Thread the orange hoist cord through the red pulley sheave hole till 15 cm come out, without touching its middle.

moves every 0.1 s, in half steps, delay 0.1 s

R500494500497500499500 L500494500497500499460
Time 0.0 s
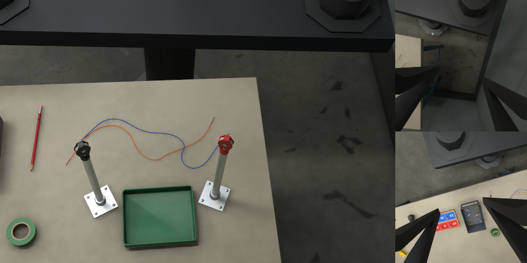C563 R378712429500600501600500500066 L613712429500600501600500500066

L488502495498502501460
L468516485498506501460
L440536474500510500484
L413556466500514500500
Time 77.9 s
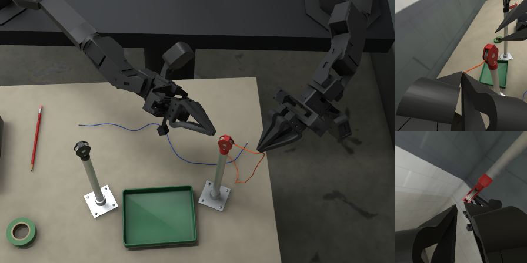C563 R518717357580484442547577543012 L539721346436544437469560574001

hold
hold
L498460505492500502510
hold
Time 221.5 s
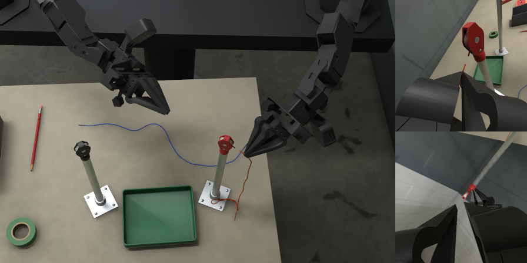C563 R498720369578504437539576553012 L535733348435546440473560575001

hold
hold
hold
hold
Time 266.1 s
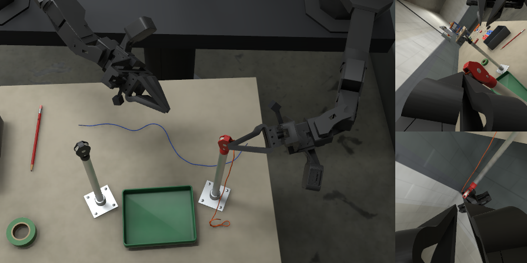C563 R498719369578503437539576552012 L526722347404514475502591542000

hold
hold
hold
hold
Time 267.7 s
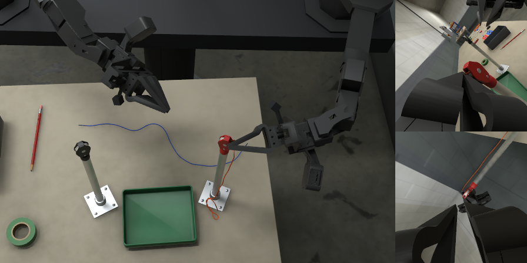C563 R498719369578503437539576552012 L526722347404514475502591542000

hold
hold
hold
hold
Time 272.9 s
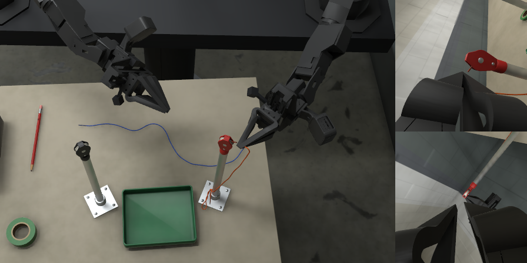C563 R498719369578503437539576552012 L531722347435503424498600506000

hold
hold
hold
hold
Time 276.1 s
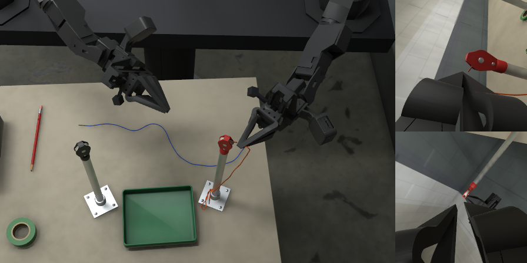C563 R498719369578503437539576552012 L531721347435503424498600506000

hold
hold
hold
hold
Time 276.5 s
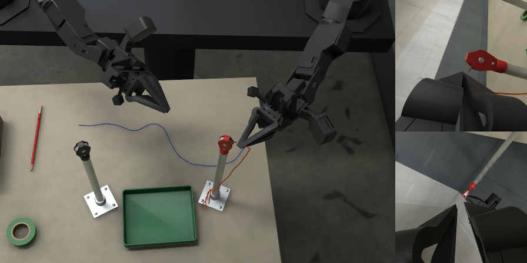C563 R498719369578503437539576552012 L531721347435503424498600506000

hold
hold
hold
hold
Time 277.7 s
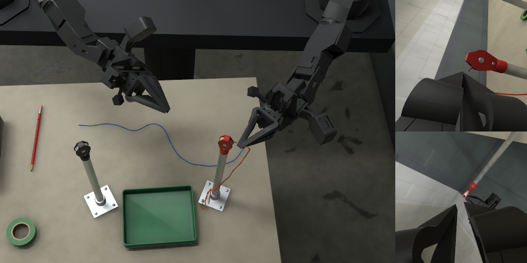C563 R498719369578503437539576552012 L531721347435503424498600506000

hold
hold
hold
hold
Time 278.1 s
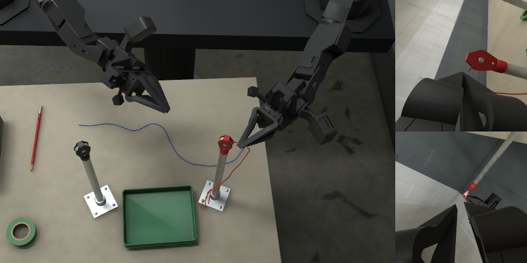C563 R498719369578503437539576552012 L531721347435503424498600506000

hold
hold
hold
hold
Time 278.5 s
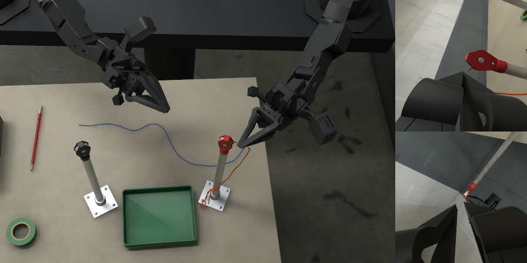C563 R498719369578503437539576552012 L531721347435503424498600506000

hold
hold
hold
hold
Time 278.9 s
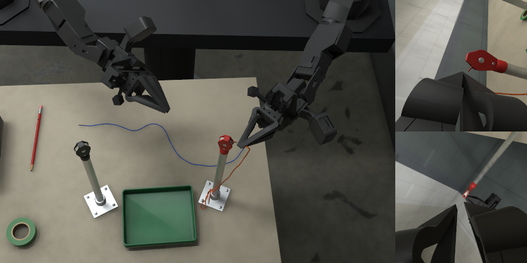C563 R498719369578503437539576552012 L531721347435503424498600506000

hold
hold
hold
hold
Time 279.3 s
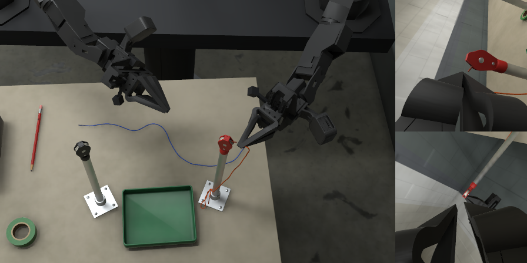C563 R498719369578503437539576552012 L531721347435503424498600506000

hold
hold
hold
hold
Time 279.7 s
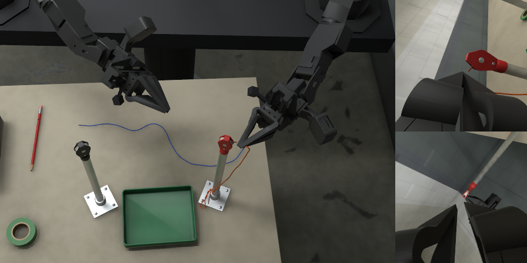C563 R498719369578503437539576552012 L531721347435503424498600506000

hold
hold
L523450497
L521454496493496504500
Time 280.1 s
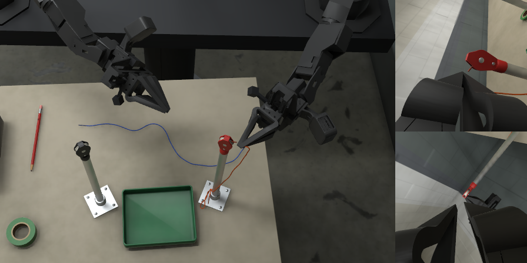C563 R498719369578503437539576552012 L531721347435503424498600506000

L520458494
L519466493495496503500
L518472491
L517478489496496502500
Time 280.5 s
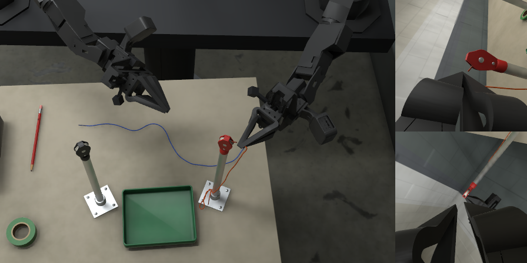C563 R498719369578503437539576552012 L531721347435503424498600506000

L519484488
L519490488
L517492489
L518492491
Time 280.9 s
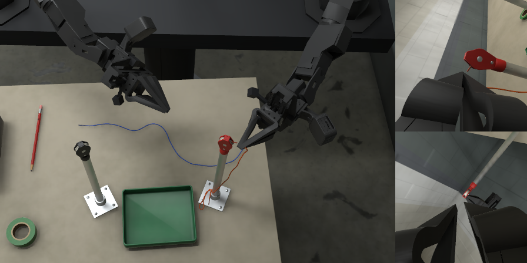C563 R498719369578503437539576552012 L531722347435504424498600506000

L518492491
hold
hold
hold
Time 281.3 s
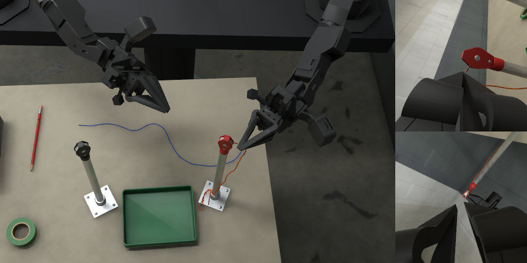C563 R498719369578503437539576552012 L531723347435503424498600506000

hold
hold
hold
hold
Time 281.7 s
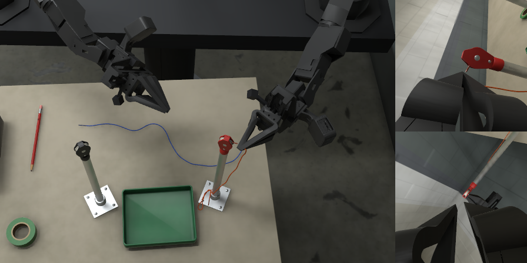C563 R498719369578503437539576552012 L531723347435503424498600506000

hold
hold
hold
hold
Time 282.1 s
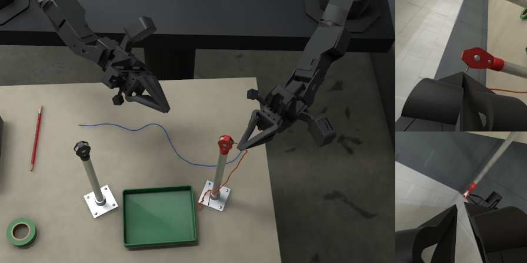C563 R498719369578503437539576552012 L531723347435503424498600506000

hold
hold
hold
hold
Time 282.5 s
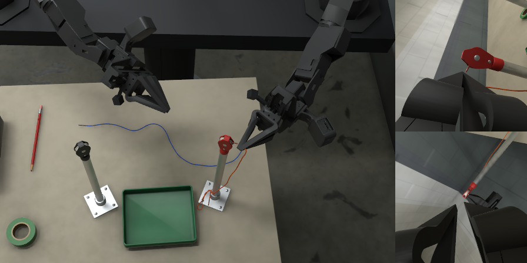C563 R498719369578503437539576552012 L531723347435503424498600506000

hold
hold
hold
hold
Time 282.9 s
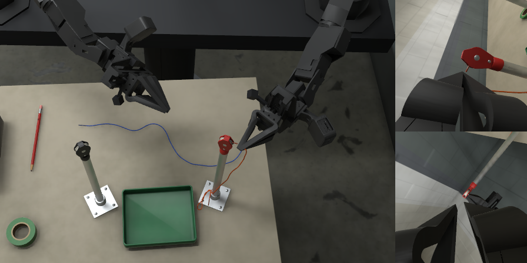C563 R498719369578503437539576552012 L531723347435503424498600506000

hold
hold
hold
hold
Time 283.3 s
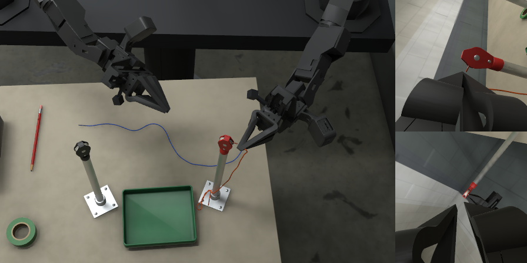C563 R498719369578503437539576552012 L531723347435503424498600506000

hold
hold
hold
hold
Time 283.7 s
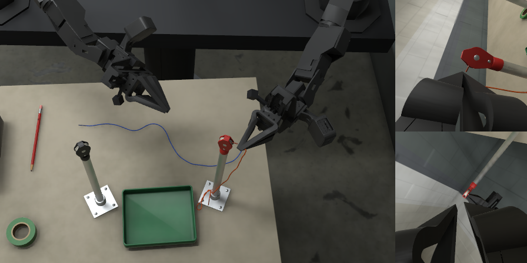C563 R498719369578503437539576552012 L531723347435503424498600506000

hold
hold
hold
hold
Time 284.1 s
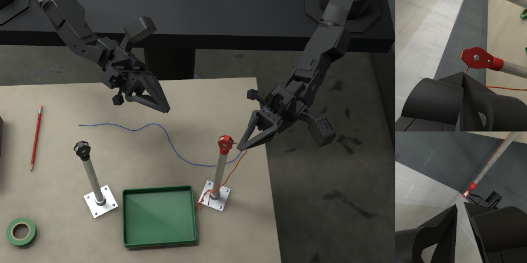C563 R498719369578503437539576552012 L531723347435503424498600506000

hold
hold
hold
hold
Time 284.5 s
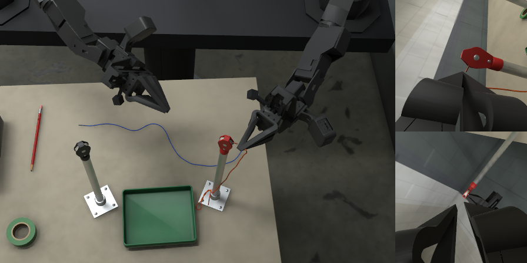C563 R498719369578503437539576552012 L531723347435503424498600506000

hold
hold
hold
hold
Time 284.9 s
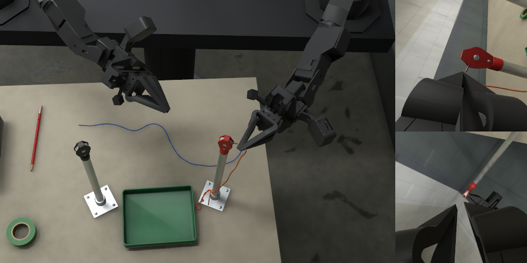C563 R498719369578503437539576552012 L531723347435503424498600506000

hold
hold
hold
L518482491496496502510
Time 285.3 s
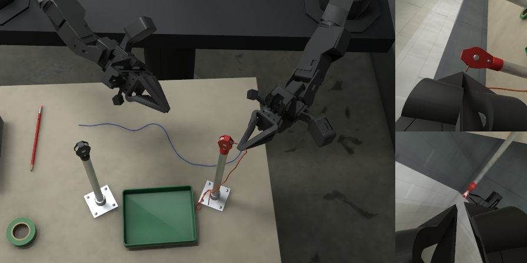C563 R498719369578503437539576552012 L531723347435503424498600506000

L518480491496496502508
L518482491
L512484492
L503480496
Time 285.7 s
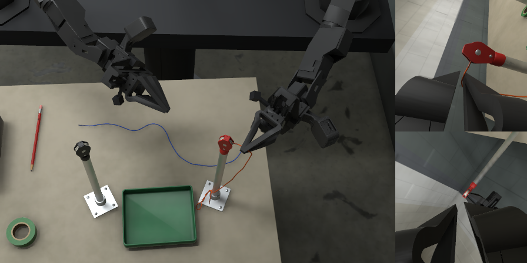C563 R498719369578503437539576552012 L533723346436503423498600506006

L496476497495498503500
L495476498
L491474500
L489476501
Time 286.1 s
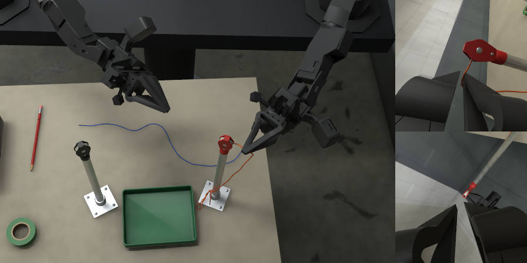C563 R498719369578503437539576552012 L533723345437503422497600506006

hold
hold
hold
hold
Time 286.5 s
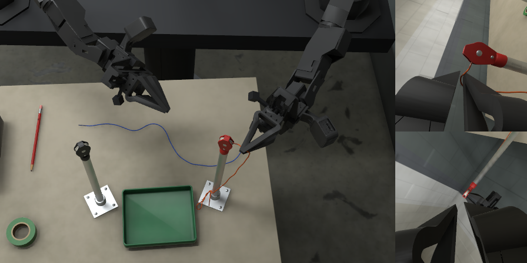C563 R498719369578503437539576552012 L532723346437503422497600506006

hold
hold
hold
hold
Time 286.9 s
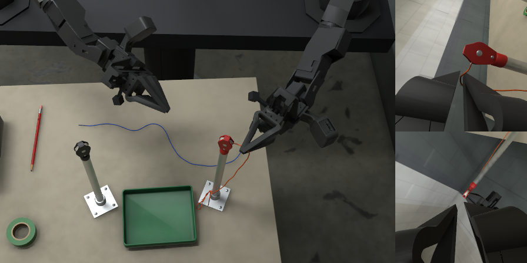C563 R498719369578503437539576552012 L532723346437503422497600506006

hold
hold
hold
hold
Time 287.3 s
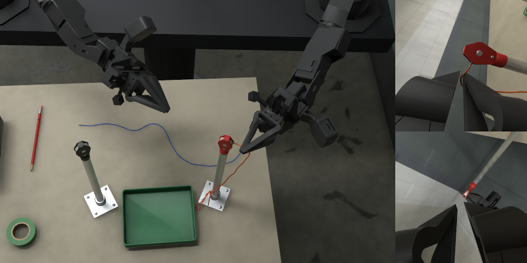C563 R498719369578503437539576552012 L532723346437503422497600506006

hold
hold
hold
hold
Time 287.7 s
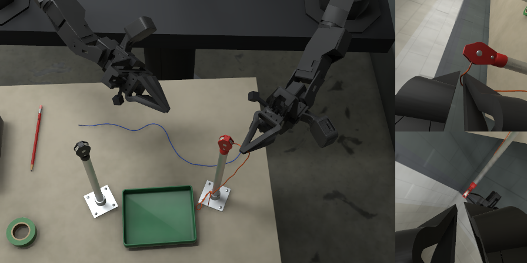C563 R498719369578503437539576552012 L532723346437503422497600506006

hold
hold
hold
hold
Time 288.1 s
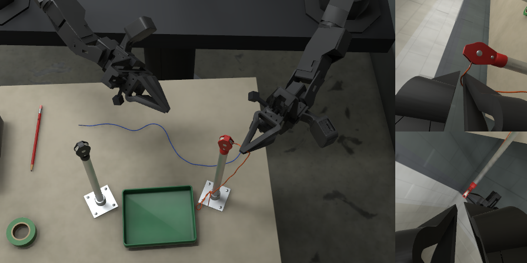C563 R498719369578503437539576552012 L532723346437503422497600506006

hold
hold
hold
hold
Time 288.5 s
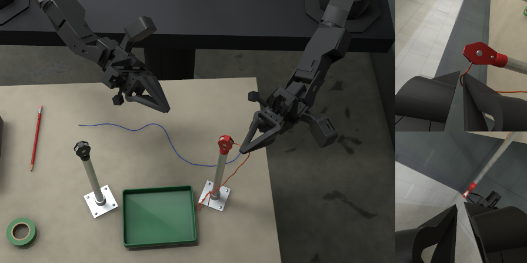C563 R498719369578503437539576552012 L532723345437503422497600506006

hold
hold
hold
hold
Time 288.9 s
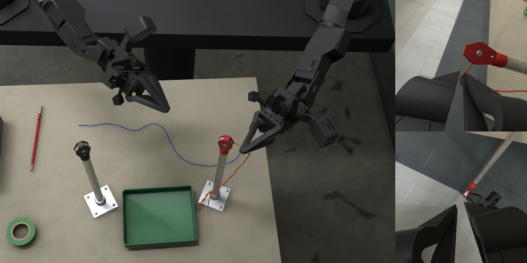C563 R498719369578503437539576552012 L532723345437503422497600506006

hold
hold
hold
hold
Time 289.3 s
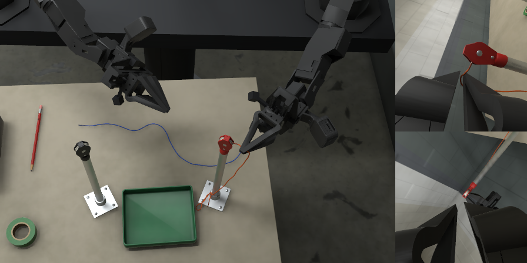C563 R498719369578503437539576552012 L532723345437503422497600506006

hold
hold
hold
hold
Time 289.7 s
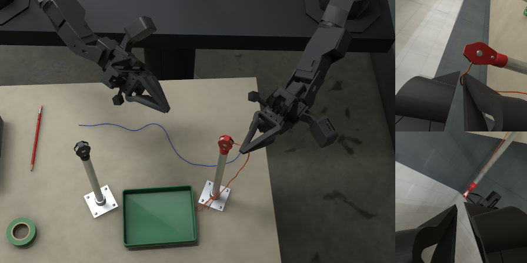C563 R498719369578503437539576552012 L532723345437503422497600506006

hold
L496478502
hold
hold
